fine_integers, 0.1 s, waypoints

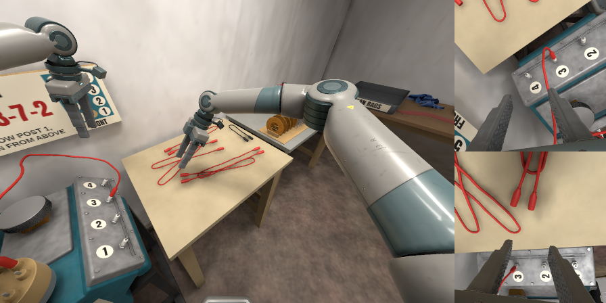R 595 188 143, -22 52 -83, -92 -38 1, 56. L 597 481 287, -6 20 -98, -97 -26 0, 56. Base. Head 0 40. Camera 141 3 573, 76 0 -65, 0 -100 0
59504,18840,14316,-22681,15202,7098,5619,59668,48062,28668,-23854,18349,2483,5621,0,0,0,-11,6998

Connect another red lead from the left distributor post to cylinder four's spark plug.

59608,19913,8740,-21852,15056,7701,5619,59962,49626,28052,-22515,19071,3044,5621,-8,-10,-3,65,6886
